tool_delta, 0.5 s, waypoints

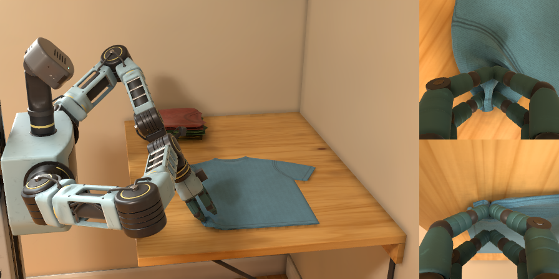R 1 803 1376, 49 87 8, -17 0 99, 0, tips 18 -7 129, 19 7 129, -19 6 129, -19 -5 129. L -89 814 1632, 34 89 29, 65 0 -76, 0, tips 19 9 126, 19 -2 124, -19 -8 127, -19 9 127. Base. Camera 835, 0 39 92, 100 -1 0

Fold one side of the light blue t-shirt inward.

R500501501500500500501t500511495i500483491m500483490r500517490 L501503501499500501504t500501503i500496504m500502501r500498501 B500500500
